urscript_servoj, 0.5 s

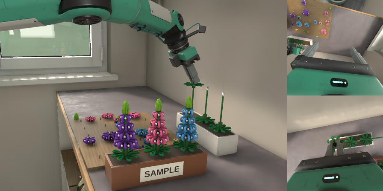R joints 101 30 -108 70 -99 60 46, 835 -230 190, 50 -2 -86, -3 -100 1, 11. L joints 118 18 -91 72 -66 105 -123, 626 62 431, 0 0 -100, 0 100 0, 110. Torso joints 600. Base. Camera 315 -996 358, 38 89 -25, 92 -39 2
servoj([1.7569, 0.5221, -1.8770, 1.2156, -1.7308, 1.0385, 0.8093]) # right
rq_move(229) # right
servoj([2.0597, 0.3083, -1.5953, 1.2617, -1.1598, 1.8241, -2.1408]) # left
rq_move(0) # left
set_torso([0.600])
set_base([0.000, 0.000, 0.0000])

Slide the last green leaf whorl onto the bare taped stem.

servoj([1.6442, 0.5005, -1.9381, 1.1876, -1.8040, 0.9061, 0.8725]) # right
rq_move(255) # right
servoj([2.0608, 0.3079, -1.5948, 1.2609, -1.1592, 1.8252, -2.1408]) # left
set_base([0.000, 0.000, -0.0001])
